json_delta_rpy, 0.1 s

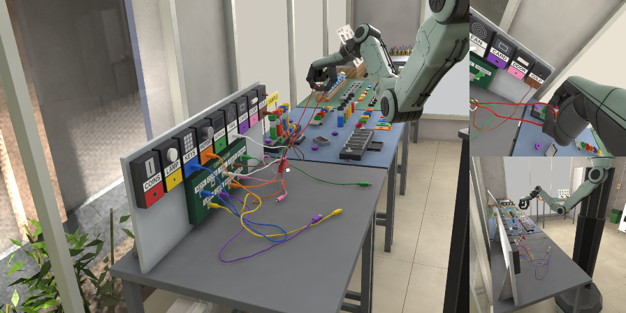R 54 -685 1152, 12 -19 -97, 58 -78 23, 0, tips 20 50 129, 26 61 130, 8 54 76, -13 52 68. Base. Camera 825 768 1550, -26 -89 -36, -95 31 -8

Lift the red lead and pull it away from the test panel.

{"arm": {"position": {"x": 7.9, "y": 11.9, "z": 16.6}, "rotation": {"roll": -1.6, "pitch": -1.2, "yaw": 0.1}}}
